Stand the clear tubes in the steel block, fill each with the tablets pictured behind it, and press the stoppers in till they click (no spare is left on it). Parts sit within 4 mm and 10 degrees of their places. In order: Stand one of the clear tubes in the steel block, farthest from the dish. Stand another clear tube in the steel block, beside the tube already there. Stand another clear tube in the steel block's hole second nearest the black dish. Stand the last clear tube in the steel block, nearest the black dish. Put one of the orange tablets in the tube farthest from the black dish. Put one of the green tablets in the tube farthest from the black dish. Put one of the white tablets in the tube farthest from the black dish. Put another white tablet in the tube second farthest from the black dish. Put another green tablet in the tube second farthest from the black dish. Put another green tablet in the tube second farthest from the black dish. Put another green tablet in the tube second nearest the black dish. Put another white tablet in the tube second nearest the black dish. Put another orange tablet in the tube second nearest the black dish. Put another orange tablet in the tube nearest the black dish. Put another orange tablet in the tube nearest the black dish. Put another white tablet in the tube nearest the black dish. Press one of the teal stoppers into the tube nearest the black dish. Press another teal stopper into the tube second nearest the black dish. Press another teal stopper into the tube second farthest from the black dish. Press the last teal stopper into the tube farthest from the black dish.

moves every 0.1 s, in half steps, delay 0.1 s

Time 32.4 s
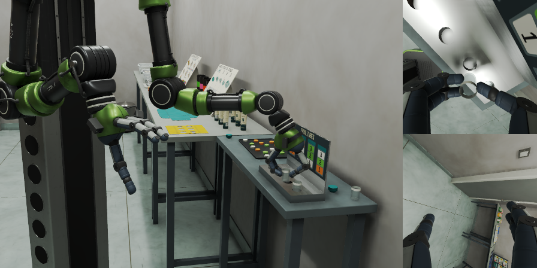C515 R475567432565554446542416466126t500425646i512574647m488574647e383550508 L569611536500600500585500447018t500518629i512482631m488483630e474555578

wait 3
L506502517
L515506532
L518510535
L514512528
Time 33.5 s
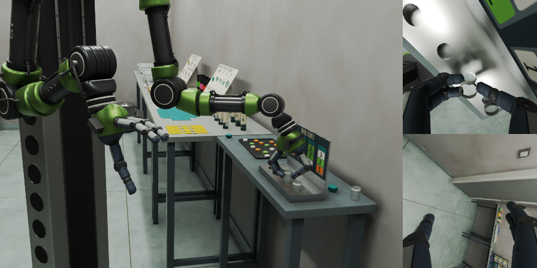C515 R475566432565554446542416466126t500425646i512574647m488574647e383550508 L572615542500600500585500447018t500518629i512482631m488483630e476555579

hold
hold
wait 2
Lt500498499i500502499m500502499
Lt500500501i500501500m500501500
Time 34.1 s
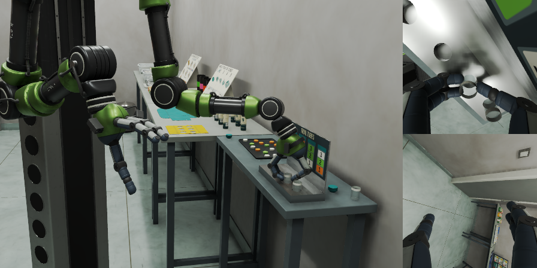C515 R475566432565554446542416466126t500425646i512574647m488574647e383550508 L572617542500600500585500447018t500518629i512482631m488483630e476555579

Lt500502500i500498500m500498500
Lt500503500i500497500m500497500
Lt500504499i500496500m500496500
Lt500508500i500492500m500492500
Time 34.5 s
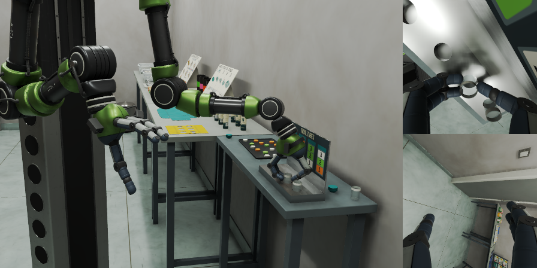C515 R475566432565554446542416466126t500425646i512574647m488574647e383550508 L572617542500600500585500447022t500520629i512480631m488481630e476555579

Lt500510500i500490500m500490500
hold
hold
hold
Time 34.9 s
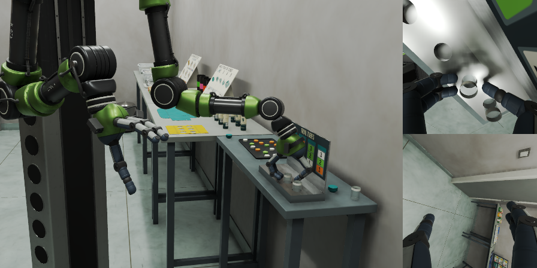C515 R475566432565554446542416466126t500425646i512574647m488574647e383550508 L572617542500600500585500447042t500530629i512471631m488472630e476555579

L498490500m500499500
L498478500
L498464500
L498452498502500500500
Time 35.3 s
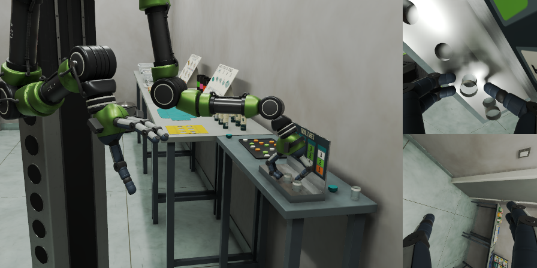C515 R475566432565554446542416466126t500425646i512574647m488574647e383550508 L572615542500600500585500447043t500531629i512470631m488470630e475555579

L489452478505506497500
L477456443510518492500
L478466407514526489500
L489476382516530488500
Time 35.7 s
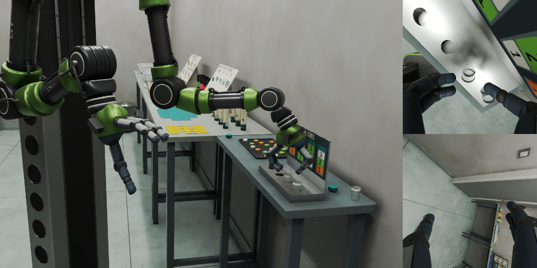C515 R475566432565554446542416466126t500425646i512574647m488574647e383550508 L571608537503600503582499443044t500531629i512470631m488470630e475555578

L511486371516528490500
L533492370516526490500
L554496380515520493500
L569498393511514494500
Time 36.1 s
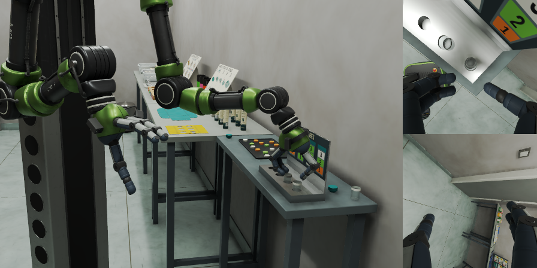C515 R475567432565554446542416466126t500425646i512574647m488574647e383551507 L573605516510599513572502430044t500531629i512470631m488470630e485552568

L588498415
L607498446498498498500
L626500477492490500500
L633506502488484501500
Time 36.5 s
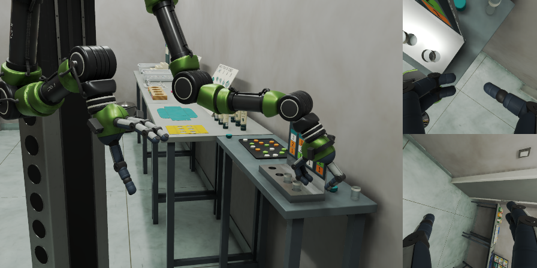C515 R475567432565554446542416466126t500425646i512574647m488574647e383550508 L589606502512598516569503428044t500531629i512470631m488470630e502543555

L631512517487482497500
L619516529489484494500
L599512552490486492500
L576504586488488492500
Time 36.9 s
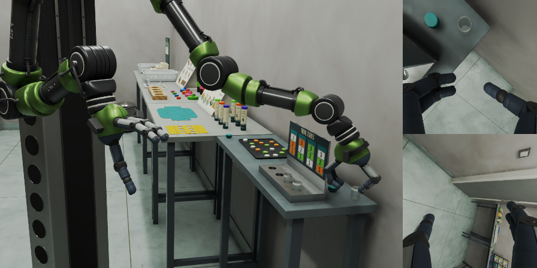C515 R475567432565554446542416466126t500425646i512574647m488574647e383550508 L611608504512599511576498435044t500531629i512470631m488470630e519530552

L550498608489490494500
L530496610491492496500
L515502589493496497500
L505512560
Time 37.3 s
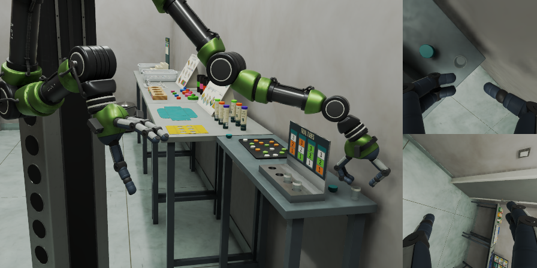C515 R475566432565554446542416466126t500425646i512574647m488574647e383550508 L620608521514599505579492440044t500531629i512470631m488470630e520533561

L501516533498498498500
hold
hold
L498498500
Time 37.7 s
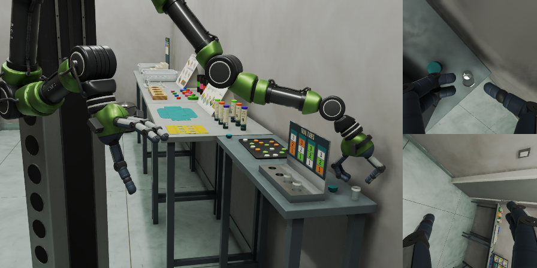C515 R475567432565554446542416466126t500425646i512574647m488574647e383550508 L621611526515599504580490441044t500531629i512470631m488470630e519534563

hold
hold
hold
hold
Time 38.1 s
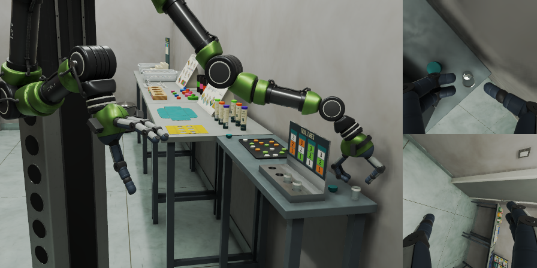C515 R475566432565554446542416466126t500425646i512574647m488574647e383550508 L621611526515599504580490441044t500531629i512470631m488470630e519534563

L497518497t500496500i500505499m500504500
L497538495500502500500t500495500m500505500
L497548495t500495500i500505500m500505500
L498544498t500495500i500505500m500505500
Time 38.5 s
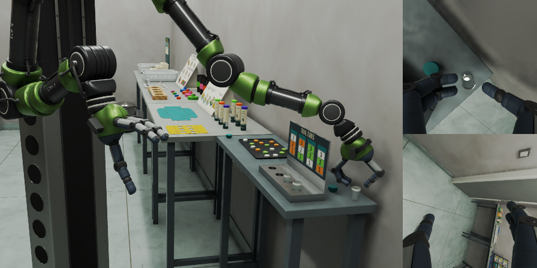C515 R475566432565554446542416466126t500425646i512574647m488574647e383550508 L620616526515599504580490440035t500527629i512474630m488474630e522532562

L498530498t500495500i500505500m500505500
L496518501t500495500i500505500m500505500
Lt500495500i500505500m500505500
Lt500495500i500505500m500505500
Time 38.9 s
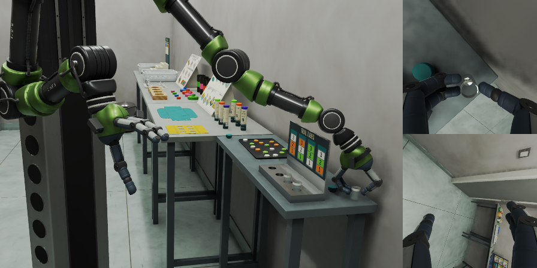C515 R475566432565554446542416466126t500425646i512574647m488574647e383550508 L621620525515599504580490440023t500521629i512480630m488480630e524529561

Lt500495500i500505500m500505500
Lt500500501i500505500m500500501
Lt500499500i500501500m500501500
Lt500497498i500501499m500502499
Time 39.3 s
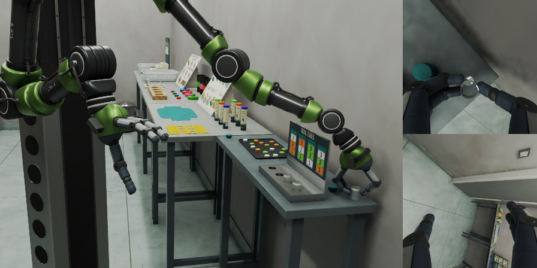C515 R475566432565554446542416466126t500425646i512574647m488574647e383550508 L620620525515599504580490440019t500519630i512483631m488482631e524529561

L498490500t500495497i500502498m500503498
L498480498i500502499
L493470487
L486464472502502502500i500503499
